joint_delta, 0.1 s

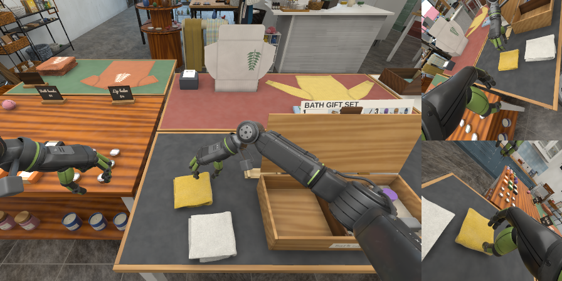R joints 57 19 -61 74 89 -64 -51, 507 20 103, 1 14 -99, 0 99 14, 40, tips 15 19 125, 23 74 125, 6 74 125, -10 40 66, -22 39 59. L joints 45 86 -44 123 96 -56 -13, 390 298 224, 1 0 -100, -69 72 -1, 41, tips 15 -19 124, 24 -75 126, 7 -74 125, -10 -40 66, -21 -39 60. Torso joints 464. Base. Head 0 43. Camera 105 3 639, 73 0 -68, 0 -100 0

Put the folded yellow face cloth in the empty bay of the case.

R500499500498500500499499t500500500i500500500m500500500r500500500l500500500 L495526500503518515496499t500500500m500500500r500500500l500500500 B500500500
